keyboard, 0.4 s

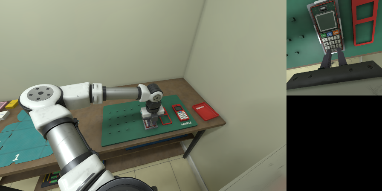R 47 522 361, 0 100 0, 97 0 23, 20. Base. Camera 569, 0 66 76, 100 0 0

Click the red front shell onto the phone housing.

> d28 r13 w27 z40
